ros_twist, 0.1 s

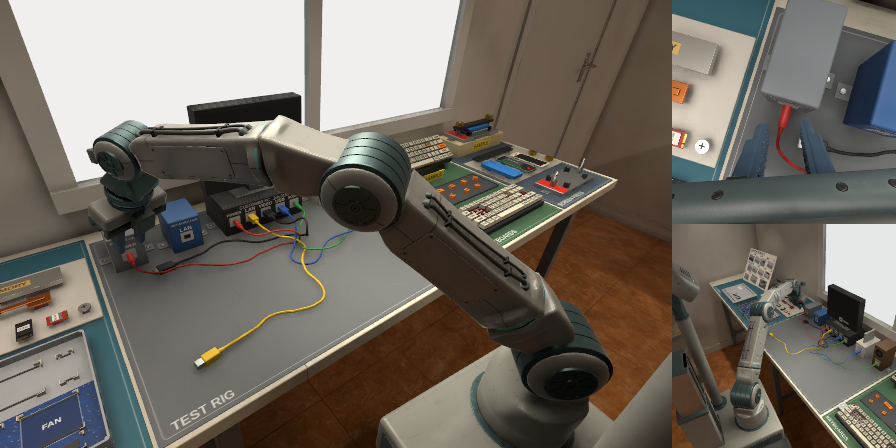R 598 503 88, 39 17 -91, 47 -88 3, 30. Camera -73 477 505, 71 -45 -54, -51 -86 4

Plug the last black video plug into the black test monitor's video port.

twist: {linear: {x: 0.006, y: -0.044, z: -0.005}, angular: {x: -0.07, y: -0.06, z: 1.01}}
gripper: {position: 0.030}
